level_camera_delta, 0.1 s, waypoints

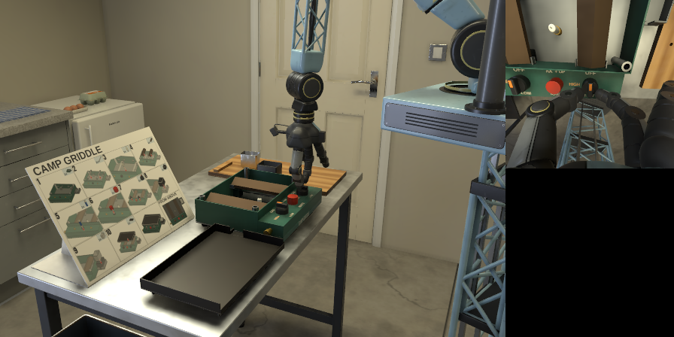R 145 499 1341, 1 100 1, 46 -2 89, 19, tips 0 -22 176, 30 123 159, 0 20 178, -30 123 158. Base. Camera 611, 0 33 94, 100 1 0

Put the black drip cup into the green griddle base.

R501480500500500500499t500501500i500503498m500499500r500502498
